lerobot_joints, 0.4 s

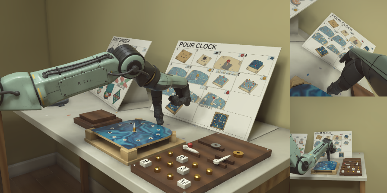R joints -7 19 85 19 -50 -19, 754 157 890, 30 17 -94, 88 34 34, 66, tips 23 1 150, 20 119 150, 8 52 90, -13 48 80. Torso joints 677. Camera 396 -686 1164, 29 93 -24, 95 -30 0
{"j1.pos": -6.5, "j2.pos": 19.0, "j3.pos": 84.8, "j4.pos": 19.2, "j5.pos": -49.9, "j6.pos": -19.3, "grip.pos": 57, "thumb_x.pos": 22.9, "thumb_y.pos": 0.7, "thumb_z.pos": 150.4, "index_x.pos": 20.0, "index_y.pos": 119.3, "index_z.pos": 150.2, "middle_x.pos": 8.0, "middle_y.pos": 52.1, "middle_z.pos": 90.0, "ring_x.pos": -13.4, "ring_y.pos": 48.0, "ring_z.pos": 80.0, "t1.pos": 676.8}

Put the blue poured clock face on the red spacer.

{"j1.pos": -5.4, "j2.pos": 19.0, "j3.pos": 85.5, "j4.pos": 20.3, "j5.pos": -51.8, "j6.pos": -21.2, "grip.pos": 60, "thumb_x.pos": 18.3, "thumb_y.pos": -2.0, "thumb_z.pos": 148.6, "index_x.pos": 19.4, "index_y.pos": 115.0, "index_z.pos": 150.2, "middle_x.pos": 8.0, "middle_y.pos": 52.4, "middle_z.pos": 89.9, "ring_x.pos": -13.3, "ring_y.pos": 48.0, "ring_z.pos": 80.1, "t1.pos": 676.5}
